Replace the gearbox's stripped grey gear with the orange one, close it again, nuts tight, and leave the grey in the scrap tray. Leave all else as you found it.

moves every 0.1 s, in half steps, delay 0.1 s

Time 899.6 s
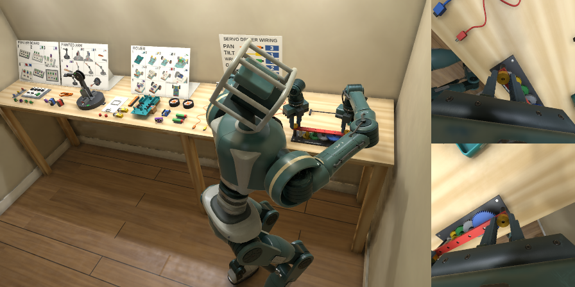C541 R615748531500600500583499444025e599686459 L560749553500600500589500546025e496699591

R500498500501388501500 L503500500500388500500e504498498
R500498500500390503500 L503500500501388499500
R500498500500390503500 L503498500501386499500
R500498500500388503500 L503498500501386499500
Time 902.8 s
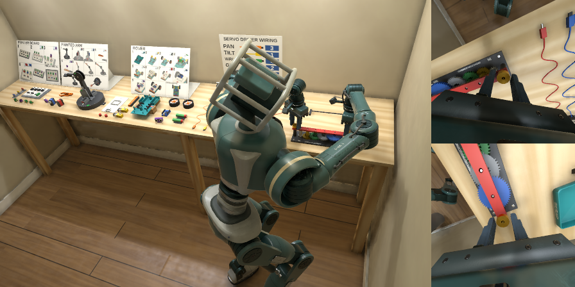C541 R615748531500600500567500574033e599687458 L560749552500600500464500593033e496700591

R500500500499614499500 L499500501500614500500
R500500500500614500500 L500500500500614500500
R501500499500614500500 L500500500500614500500e500494500
R500500500499614499500 L500500500500614500500
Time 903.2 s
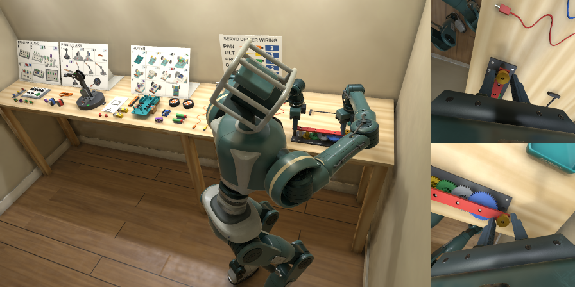C541 R615748531500600500600500501033e599686458 L560749553500600500543500590033e496700591

R500500500499614499500 L500500500500612500500
R499500501499614499500 L500500500499614501500
R500500500500614500500 L500498500500614500500
R500500500499612499500 L500500500500614500500e503490500
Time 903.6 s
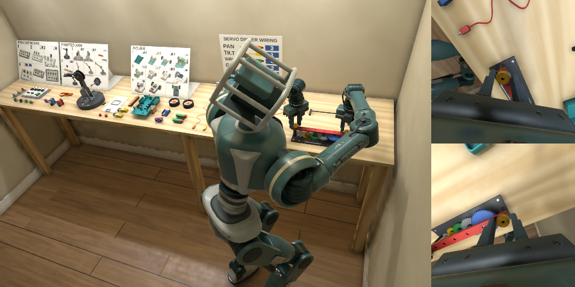C541 R615748531500600500576500435033e598685459 L560749553500600500592500540033e496699591

R501500499499614499500 L500500500500614500500
R500498500500614497500 L500500500500614500500
R500500500500614497500 L500500500500614500500
R500500500499614499500 L500500500500614500500
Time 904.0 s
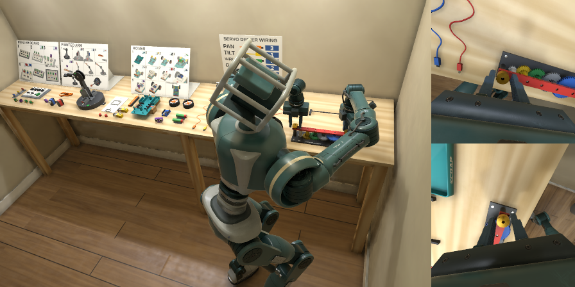C541 R615748531500600500495500400033e598684459 L560749553500600500587500451033e496698591

R500500500500614500500 L500500500500614500500
R500500500500614500500 L500500500500614500500e499490501
R500500500500614500500 L500500500500614500500
R500500500499614499500 L500500500500614500500
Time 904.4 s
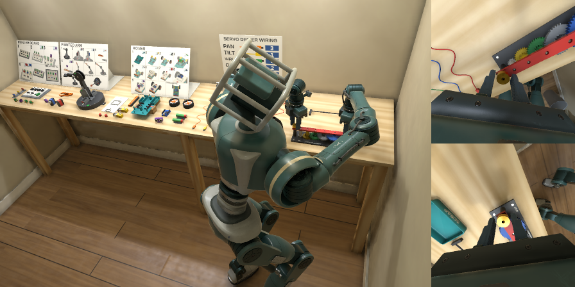C541 R615748531500600500423500436033e598683459 L560749553500600500523500403033e496697591

R500500500499606499500 L500500500500606500500
R500500500500570500500 L500500500500570500500
R500500500500528500500
L500500500
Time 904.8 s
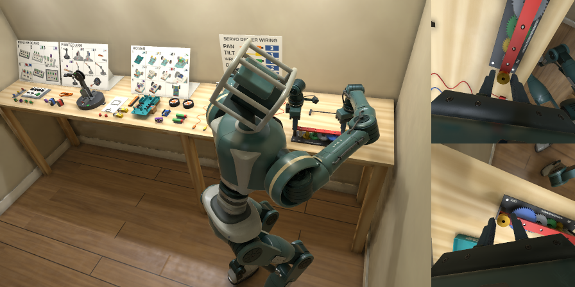C541 R615748531500600500402500482033e598682459 L560749553500600500473500404033e496697591

hold
R500500500500498500483 L500500500500500500483
L500500500500498500500
R500500500500488500500 L500500500500488500500
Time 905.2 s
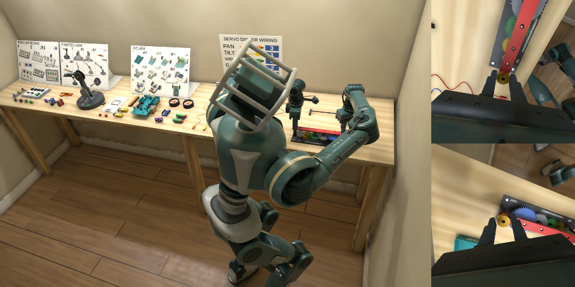C541 R615748531500600500402500481026e598682459 L560749552500600500473500404025e496697591

R501500499500450500500 L500500500500450500500
R500500500501412501500 L500500500500412500500
R500500500501392501500 L500500500500390500500
R501500501501386501500 L500500500500386500500e500500500
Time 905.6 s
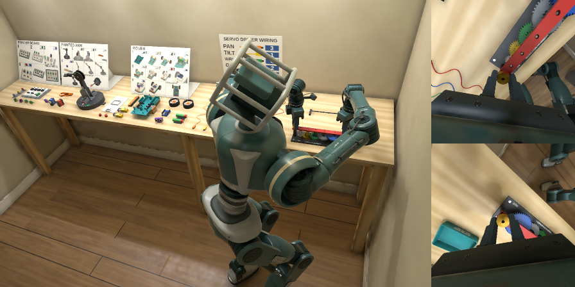C541 R615748531500600500418500442025e598683459 L560749553500600500515500401025e496698591

R501500501501384501500 L500500500500386500500
R501500501501386501500 L500500500500386500500
R500500500501388501500 L500500500500386500500
R500500500501386501500 L500500500500386500500e500498500
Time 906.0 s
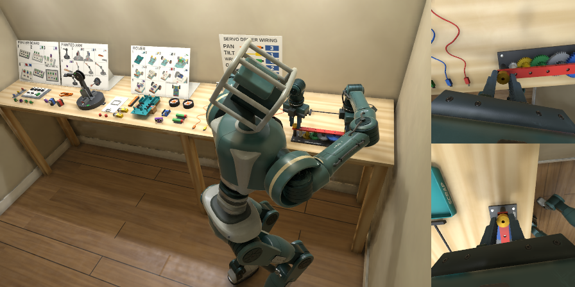C541 R615748531500600500497500400025e598684459 L560749553500600500588500453025e496699591

R500500500500386503500 L500500500501386499500
R501500501501386501500 L500500500501386499500
R501500501501386501500 L501500499500386500500
R501498501501386501500 L501500499500386500500
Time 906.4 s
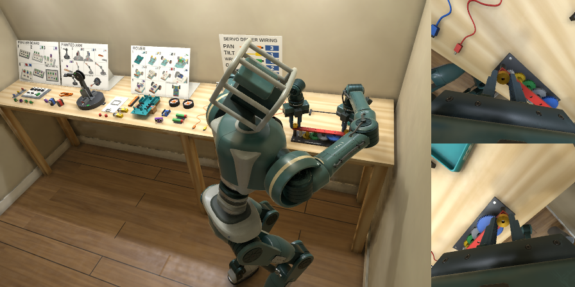C541 R615748531500600500563500423025e599685459 L560749553500600500598500522025e496699591

R501498501501386501500 L501500499500386500500e504500498
R501498501501386501500 L501500499500386500500
R501498501501386501500 L503500500500386500500
R501498501502386504500 L503500500500386500500
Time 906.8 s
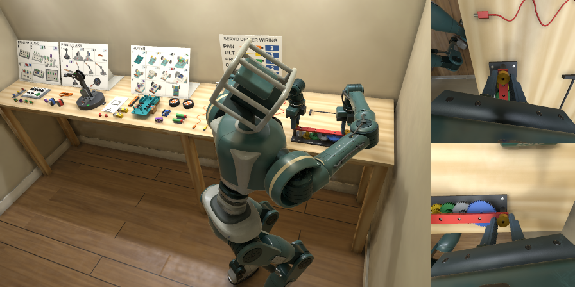C541 R615748531501600499600499493025e599686459 L560749553500600500550500587025e496699591

R501498501502386504500 L503500500501386499500e499498501
R501498501501386501500 L503500500501386499500
R501498501501386501500 L503500500501386499500
R501498501501384501500 L503500500501386499500
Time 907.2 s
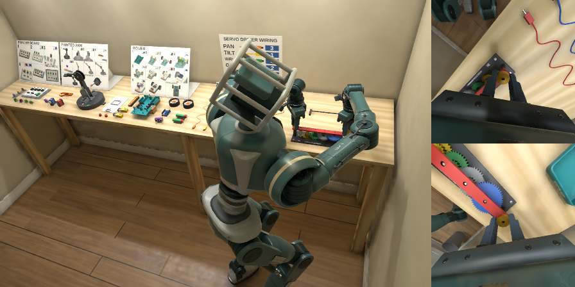C541 R615748531501600500573500568025e599687458 L560749552500600500471500596025e496700591

R501498501500384503500 L503500500501386499500
R501498501500386503500 L501500501500386500500
R501498501501386501500 L501500501500386500500e500498500
R501498501501386501500 L501500501500384500500
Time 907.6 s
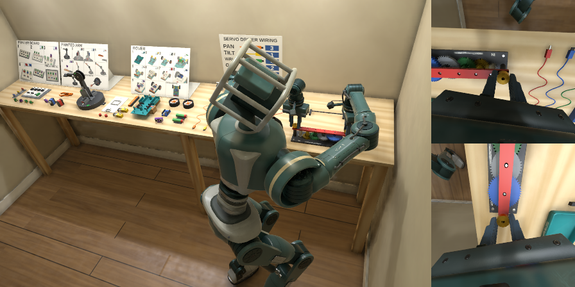C541 R615748531500600500499500600025e599688458 L560749552500600499410500545025e496701591

R501498501501386501500 L501500501503384500500
R501498501501386501500 L501500501503386500500
R501498501501386501500 L501500501500386500500
R501498501501394501500 L501500501500392500500e500500500
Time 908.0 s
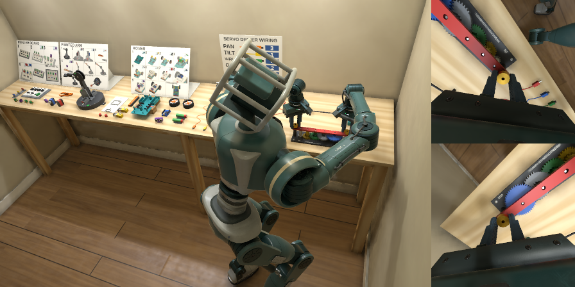C541 R615748531500600500427500568025e599689458 L560749552500600500406500465025e496702591

R501500501501430501500 L501500501500430500500
hold
hold
hold
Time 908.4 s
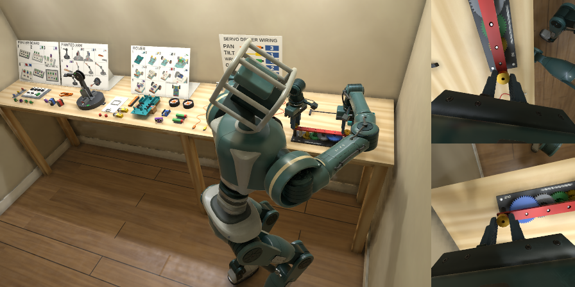C541 R615748531500600500406500533025e599689458 L560749552500600500428500430025e496702591

R501500501500502500510 L501500501500502500510
R501500501500512500508 L501500501500512500508
R500500500500550500500 L500500500500548500500
R499498499500590500500 L499500499500588500500
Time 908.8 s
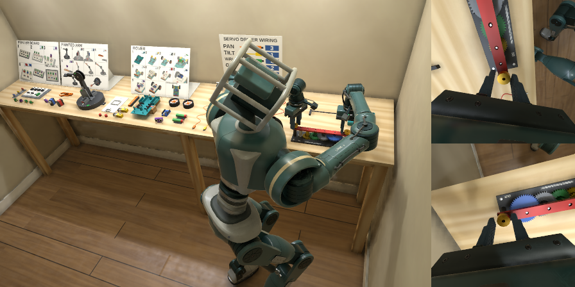C541 R615748531500600499408500539033e599689459 L560749553500600500424500435033e496702591

R500500500500610500500 L499500499500610500500
R500500500500614500500 L500500500500614500500
R499500501499614499500e500490500 L500500500500614500500e501490501
R500500500500614497500 L500500500500616500500
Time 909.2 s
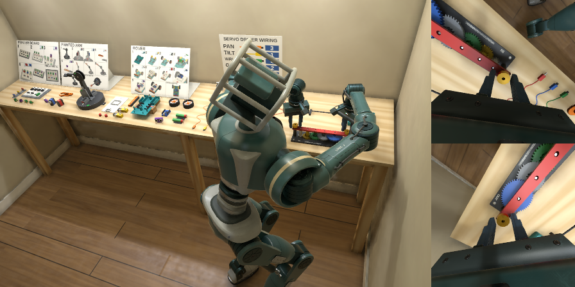C541 R615748531500600500462500592033e599689458 L560749553500600500400500506033e496702591

R500500500500614497500 L500498500500616500500
R499500499500614500500 L500500500499614501500
R500500500500614500500 L500500500499614501500
R500500500500614500500 L500500500500614500500
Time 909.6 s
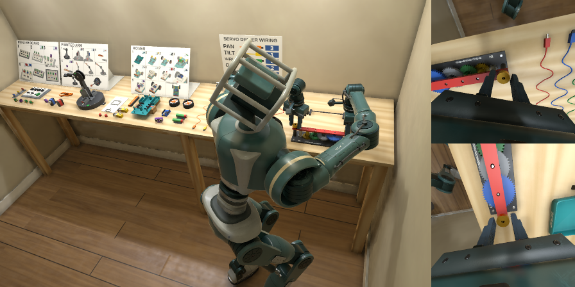C541 R615748531500600500541500591033e599687458 L560748553500600500437500577033e496700591

R500500500499614499500 L500500500500614500500e503492500
R500500500499614499500 L500500500500614500500
R500500500499614499500 L500500500500614500500
R500500500500614500500 L500500500500614500500
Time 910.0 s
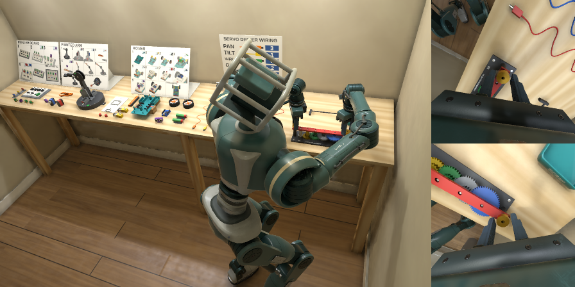C541 R615748531500600500595500532033e599687458 L560748553500600500513500599033e496700591

R500500500500614497500 L500500500500614500500
R500500500499614499500 L500500500500614500500e499490501
R500500500499614499500 L500500500500614500500
R500500500499614499500 L500500500500614500500
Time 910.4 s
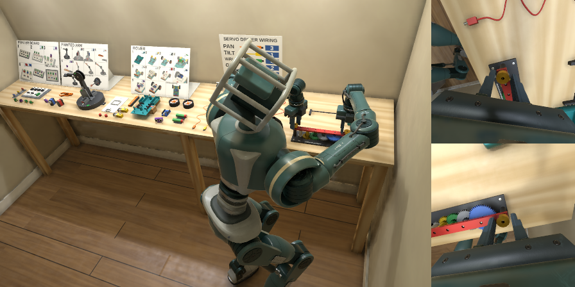C541 R615748531500600500583500444033e599686459 L560748553500600500587500549033e496698591

R500500500499614499500 L500500500500614500500
R500500500500614500500 L500500500500614500500
R500500500501614499500 L500500500500614500500
R500500500500614497500 L500500500500614500500
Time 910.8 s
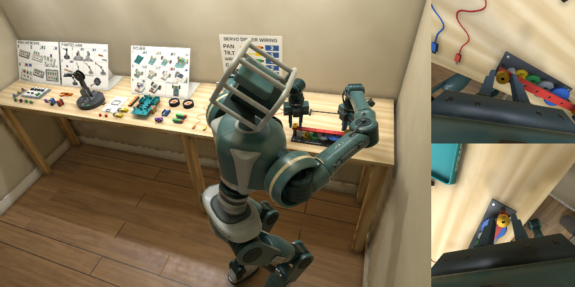C541 R615748531499600500526500403033e598685459 L560748553500600500598500480033e496699591

R500500500499614499500 L500500500500614500500e499492501
R500500500499616499500 L500500500500614500500
R500500500499616499500 L500500500500614500500
R500500500500614500500e497488503 L500500500500614500500
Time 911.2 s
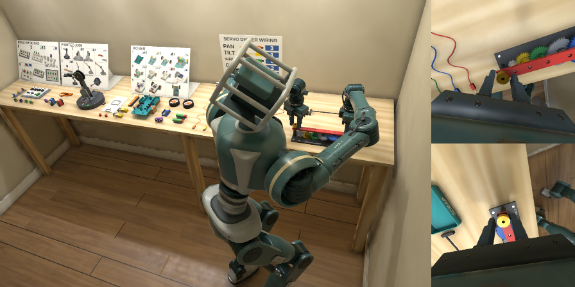C541 R615748531500600500446500416033e598684459 L560748553500600500552500415033e496698591

R500500500500614500500 L500500500500616500500
R500500500499606499500 L500500500500608500500
R500500500499568499500 L500500500500568500500
R500500500500526500500 L500500500500526500500
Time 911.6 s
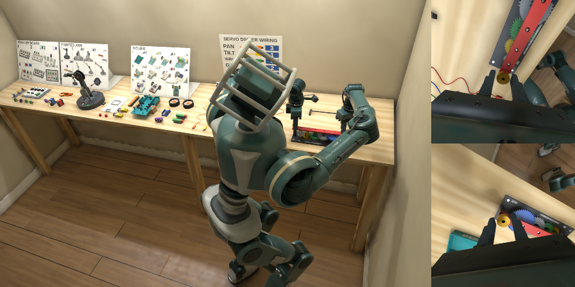C541 R615748531500600500403500477033e598682459 L560748553500600500477500403033e496698591

hold
hold
R500500500500498500483 L500500500500498500483
R500500500500488500500 L500500500500488500500
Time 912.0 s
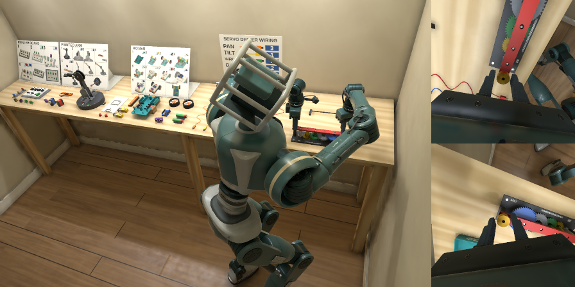C541 R615748531500600500402500481028e598682459 L560748553500600500473500404030e496698591

R500500500500452500500 L500500500500450500500e499492501
R501500499501412501500 L500500500500412500500
R501500499501390501500 L500500500500390500500
R501500499500386500500 L500500500500386500500
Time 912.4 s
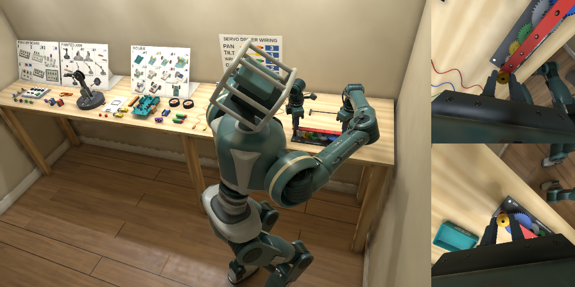C541 R615748531500600500418500442025e598682459 L560748553500600500515500401025e496697591

R503500500500386500500 L500500500500386500500
R503500500501386501500 L500500500500386500500
R503500500501386501500 L500500500500386500500
R503500500500386500500 L500500500500386500500e500496500
